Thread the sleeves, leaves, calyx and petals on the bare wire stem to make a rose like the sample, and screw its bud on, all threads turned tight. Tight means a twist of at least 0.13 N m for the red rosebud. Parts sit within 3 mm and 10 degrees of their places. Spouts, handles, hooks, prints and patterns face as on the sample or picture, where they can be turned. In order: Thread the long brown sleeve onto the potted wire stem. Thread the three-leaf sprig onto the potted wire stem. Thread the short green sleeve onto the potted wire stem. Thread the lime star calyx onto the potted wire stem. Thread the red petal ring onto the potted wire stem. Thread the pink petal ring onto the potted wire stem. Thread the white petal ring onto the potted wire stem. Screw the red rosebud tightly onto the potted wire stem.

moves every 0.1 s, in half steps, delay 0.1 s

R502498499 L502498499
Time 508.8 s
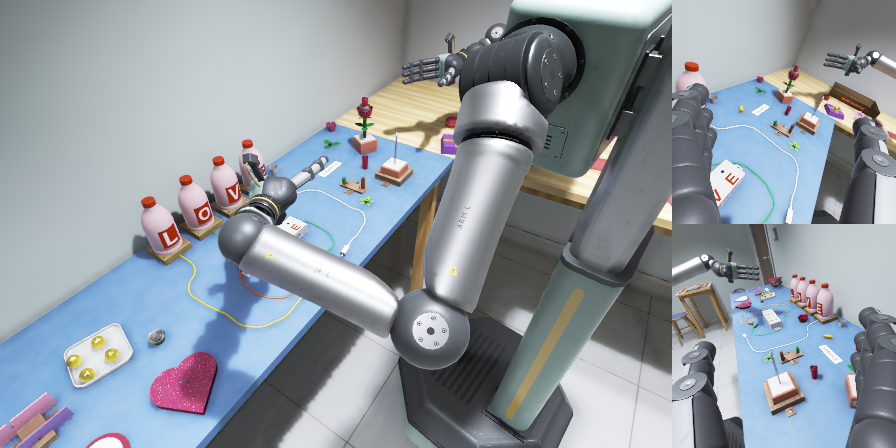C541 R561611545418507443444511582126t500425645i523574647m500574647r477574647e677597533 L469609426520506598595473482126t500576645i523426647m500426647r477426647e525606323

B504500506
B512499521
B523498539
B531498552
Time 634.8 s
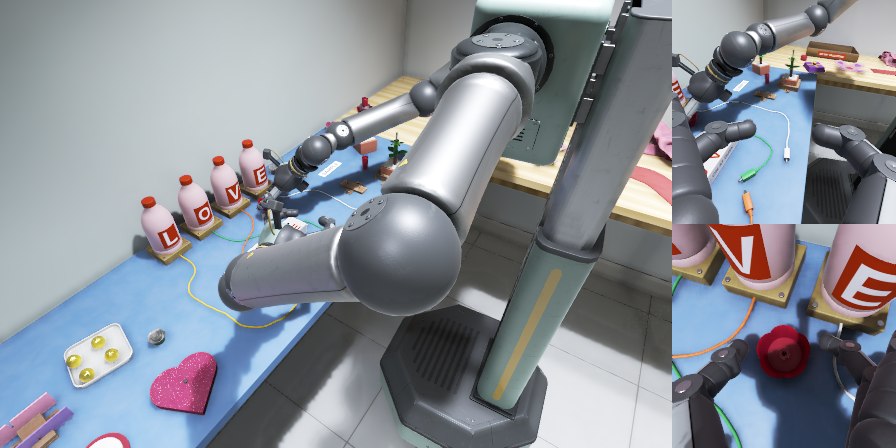C541 R442668479432572516523500597066t500457645i523600631m500541647r477601631e559614515 L480624403539514591592501461047t500533629i523404635m500469631r477397629e511556309

R502510501500500500500
R502502501
hold
hold
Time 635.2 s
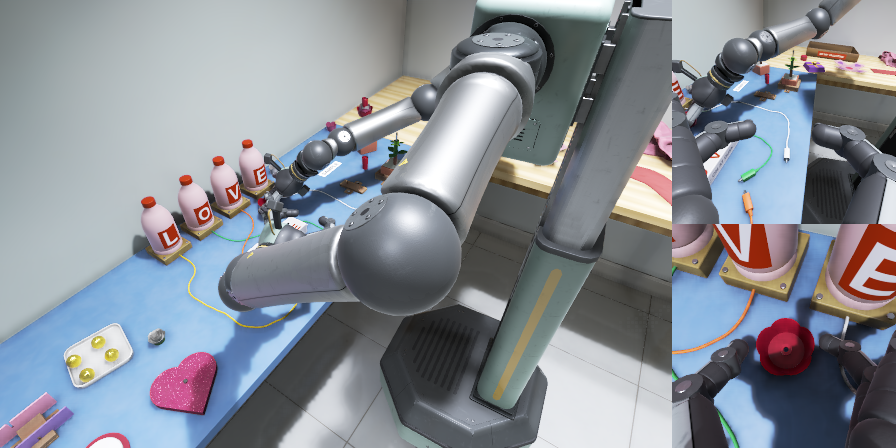C541 R442670478432572516523500597066t500457645i523600631m500541647r477601631e560615514 L480624403539514591592501461047t500533629i523404635m500469631r477397629e511556309

Rt500502500i500502498m500498500r500502498
Rt500505500m500495500
Rt500508500m500491500
Rt500510500m500495500r500502498
Rt500505500i500503497m500495500
Rt500505500m500496500
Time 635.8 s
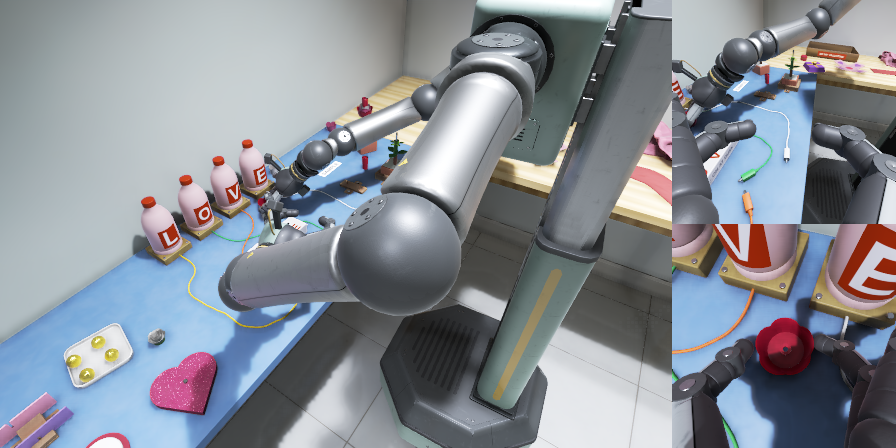C541 R442671478432572516523500597053t500463645i523599632m500534647r477600631e560615514 L480624403539514591592501461047t500533629i523404635m500469631r477397629e511556309

Rt500502499m500495499r500502498
Rt500504499i500500499m500493499r500499501
R502496500i500498502r500497502
R502484501500498500500t500505499i500497502m500493499r500496503
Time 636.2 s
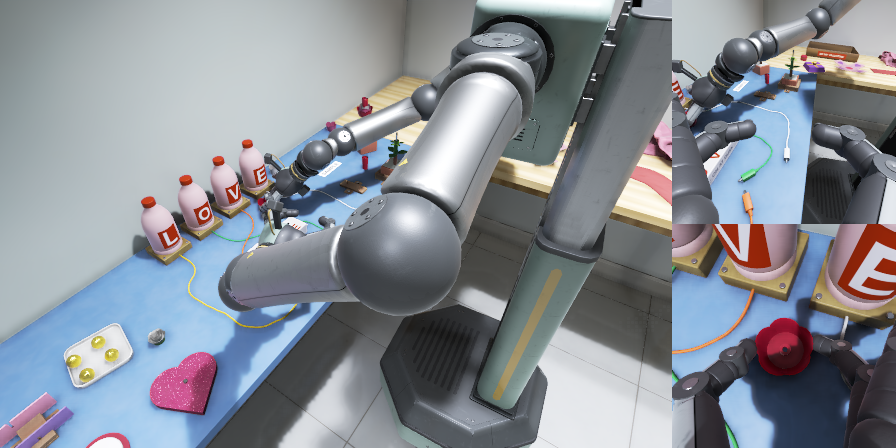C541 R442671478432572516523500597049t500466645i523597634m500532646r477599632e560615514 L480624403539514591592501461047t500533629i523404635m500469631r477397629e511556309

R507468502500496498500i500498501r500496503
R525452510500490494500i500498501r500494504
R546440517502480491500i500495503r500494504
R564436525501472489500i500494504
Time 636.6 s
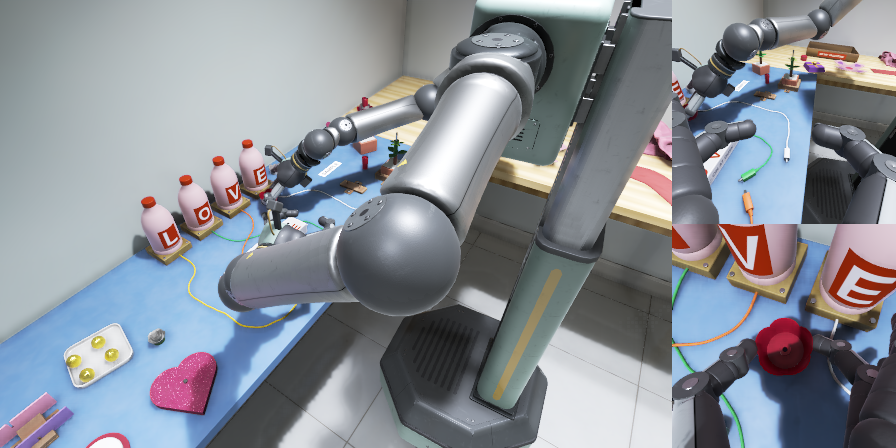C541 R444665479434574513519499598048t500466645i523594636m500532646r477595636e562616516 L480624403539514591592500461047t500533629i523404635m500469631r477397629e511556309

R576440530501468489500i500493504r500495503
R579448534501468489500
R576456530499470490500
R562468526500474492500
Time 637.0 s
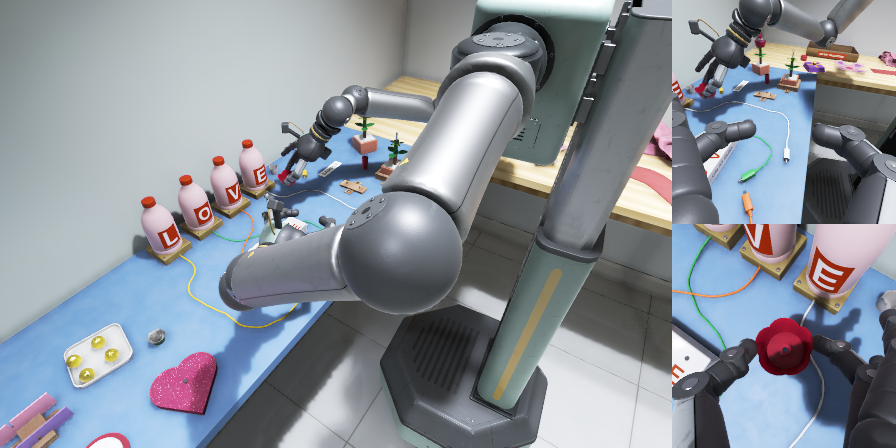C541 R461651485438579498494498600048t500466645i523587640m500532646r477588640e574624516 L480624403539514591592501461047t500533629i523404635m500469631r477397629e511556309

R546480519500480494500
R539484515501482496500e488498486
R533478510500482498500e487474555
R543476516499480496500e493444630
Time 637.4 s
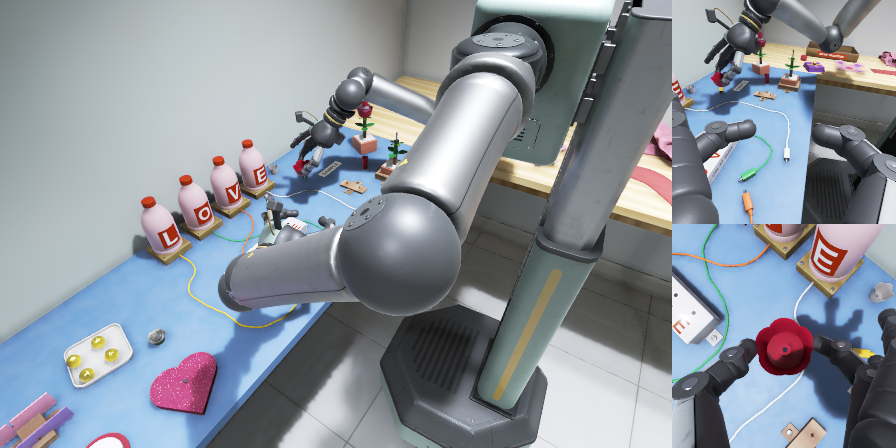C541 R471646489442580489478498598048t500466645i523586640m500532646r477588640e576628508 L480624403539514591592501461047t500533629i523404635m500469631r477397629e511556309

R562474526499472494500e511422658
R578472530497466495500e532420643
R582468529495464495500e546426618
R581468527495464497500e557428603
